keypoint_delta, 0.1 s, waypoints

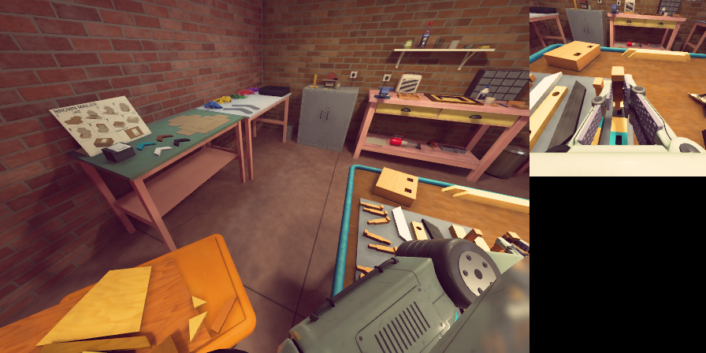R 714 462 303, 36 29 89, 93 -4 -37, 16. Base. Head -29 36. Camera 578, 0 58 81, 100 0 0

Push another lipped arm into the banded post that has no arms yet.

R503515500521493494491496504 B499500499 E504500
